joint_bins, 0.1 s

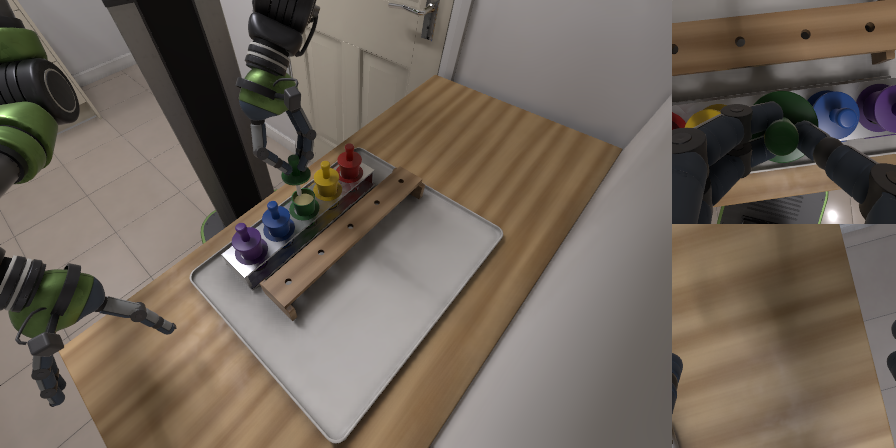R joints 9 21 81 41 -97 67, 649 -230 956, 35 2 -94, 21 -98 6, 126, tips 0 -75 146, 12 74 147, -12 74 147. L joints -10 -5 128 30 -88 111, 483 111 1042, 36 6 -93, 18 -98 0, 5, tips 0 13 145, 12 -9 146, -12 -9 147. Torso joints 735. Camera 896 26 1424, -56 21 -80, 40 91 -4

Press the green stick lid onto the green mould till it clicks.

128 128 128 128 128 128 255 128 128 128 128 128 128 128 128 128 128 128 128 128 128 128 0 128 129 129 128 127 129 128 127 129 128
